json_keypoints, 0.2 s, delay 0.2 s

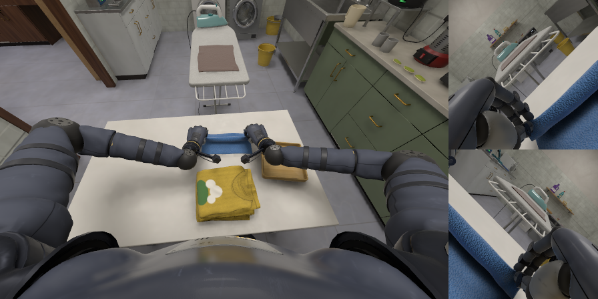R 560 -112 54, 49 9 -87, 81 32 49, 0, tips 16 45 121, 21 57 125, 4 55 125, -12 50 122, -28 53 109. L 551 97 54, 50 0 -87, -86 17 -49, 0, tips 17 -45 122, 23 -59 126, 4 -55 125, -12 -51 122, -27 -53 109. Base. Head 0 57. Camera 120 0 621, 54 0 -84, 0 -100 0
{"right": {"points": [501.2, -122.8, 158.0, 551.6, -115.5, 48.9, 567.9, -109.0, 58.6], "thumb": [15.5, 44.8, 121.5], "index": [20.6, 57.5, 125.5], "middle": [3.7, 55.0, 124.6], "ring": [-12.1, 50.4, 121.6], "little": [-27.7, 52.5, 109.3]}, "left": {"points": [491.9, 96.7, 158.2, 542.8, 98.5, 49.1, 559.9, 95.0, 58.8], "thumb": [16.7, -45.1, 121.9], "index": [22.7, -58.9, 125.7], "middle": [4.0, -54.8, 124.5], "ring": [-12.2, -51.3, 121.8], "little": [-27.1, -53.3, 109.4]}, "base": [0.0, 0.0, 0.000], "head": [0.001, 0.999]}

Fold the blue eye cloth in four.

{"right": {"points": [498.8, -124.1, 147.7, 545.5, -114.5, 37.1, 562.4, -108.2, 46.7], "thumb": [18.5, 65.0, 111.3], "index": [19.8, 40.5, 118.4], "middle": [4.7, 48.8, 121.1], "ring": [-12.1, 50.3, 121.6]}, "left": {"points": [490.1, 98.4, 148.0, 537.6, 98.4, 37.4, 555.5, 95.1, 47.0], "thumb": [18.7, -66.5, 111.0], "index": [20.3, -41.2, 118.5], "middle": [4.4, -49.0, 121.8], "little": [-27.0, -53.3, 109.4]}, "head": [-0.002, 0.999]}
